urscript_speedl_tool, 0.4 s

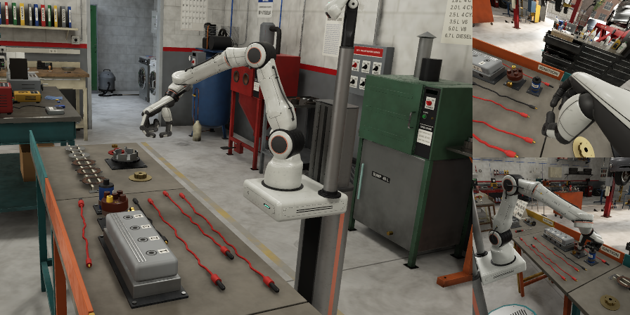R -304 496 2021, 12 95 -30, -91 -1 -41, 4, tips 25 48 152, 26 84 153, 9 61 103, -14 57 91, -30 56 82. Base. Camera 1622, 2 26 96, 100 -6 0

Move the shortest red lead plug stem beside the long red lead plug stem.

speedl(in_tool([0.041, 0.219, 0.037, -0.03, 0.05, 0.04]), a=5)
rq_move(225)
set_thumb([0.000, 0.000, 0.000])
set_index([0.000, 0.009, 0.002])
set_middle([0.000, -0.002, 0.001])
set_ring([0.000, -0.003, 0.002])
set_little([-0.002, 0.000, -0.001])
set_base([0.000, 0.000, 0.000])
